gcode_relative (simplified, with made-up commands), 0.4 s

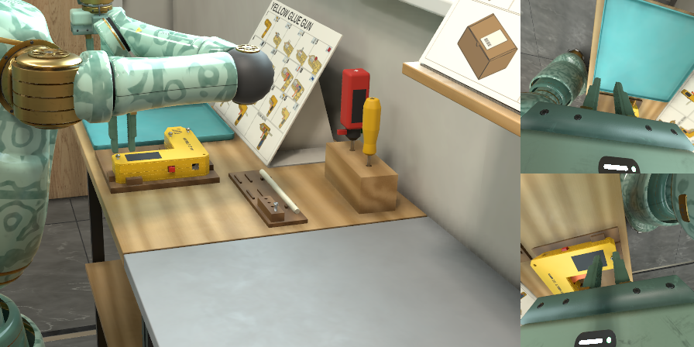R 345 -24 82, 0 -1 -100, -95 32 0, 20. L 443 259 160, 0 0 -100, 94 -33 0, 25. Base. Camera -347 -1388 616, 56 75 -36, 81 -59 2

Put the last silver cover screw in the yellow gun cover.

T1 G91 G1 X39.4 Y-88.4 Z1.4
